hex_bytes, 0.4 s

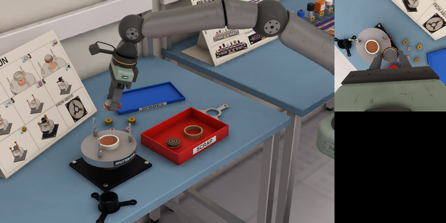R -168 781 1368, -30 95 -6, -21 0 98, 47. Base. Camera 1810, -1 51 86, 100 2 0

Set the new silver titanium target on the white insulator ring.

8FD4D98708047F77DBAA8800800800
